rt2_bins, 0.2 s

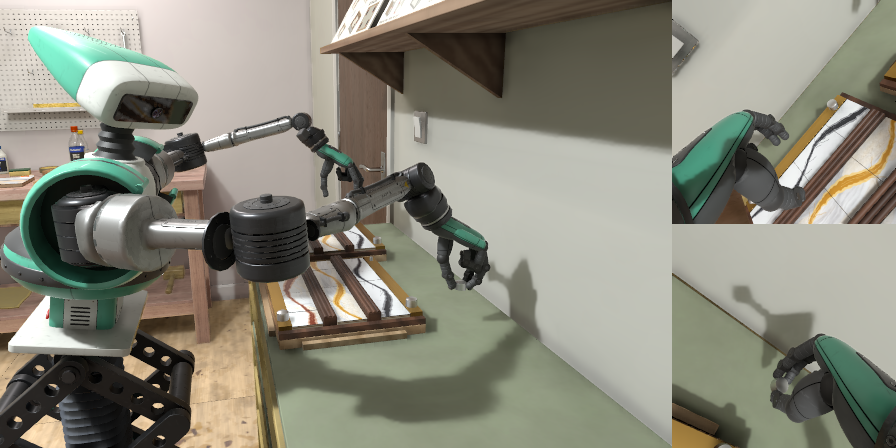R 668 -170 104, 0 0 -100, 100 -1 0, 14, tips 15 32 124, 24 60 126, 6 62 125, -10 41 57, -22 41 52. L 571 396 171, 0 1 -100, -95 32 0, 65, tips 15 -7 124, 24 -87 125, 6 -87 125, -10 -40 66, -21 -40 59. Base. Camera 247 -1042 463, 20 95 -25, 98 -21 -2

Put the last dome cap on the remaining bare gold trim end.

0 118 165 128 128 128 128 255 127 127 129 128 129 128 128 128 128 127 129 127 128 128 128 128 128 128 128 128 128 81 128 128 128 128 128 128 128 128 128 128 128 128 128 128 128 128 128 128
